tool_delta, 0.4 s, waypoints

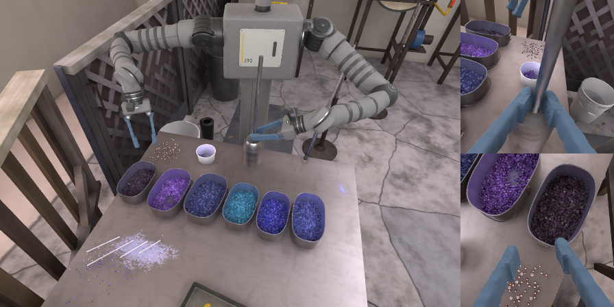R -327 727 803, 13 91 -39, -95 0 -31, 50. L 100 697 815, -86 46 22, 24 -1 97, 13. Camera 874, 0 70 71, 100 -1 0

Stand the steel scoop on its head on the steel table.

R500500500500500500500 L464501499500500500488
